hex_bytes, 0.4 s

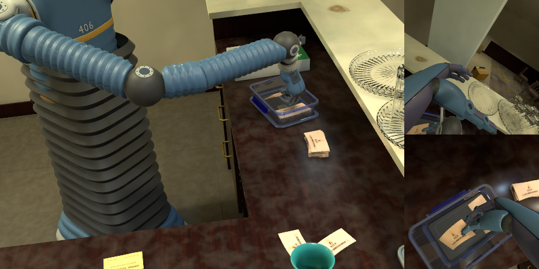R 187 933 1612, -29 73 61, 52 66 -54, 0, tips 15 35 144, 23 49 142, 6 48 141, -10 47 137. L 204 498 1547, 57 34 -75, -76 -13 -64, 116, tips 15 27 139, 23 -111 142, 6 -111 142, -11 -111 137. Camera 1755, -6 55 83, 99 11 0

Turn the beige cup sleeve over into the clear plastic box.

800800800800800800FDD7F276480E81886882780182780D80482580D8007FF800800800800000800800800800800800800800800800800800
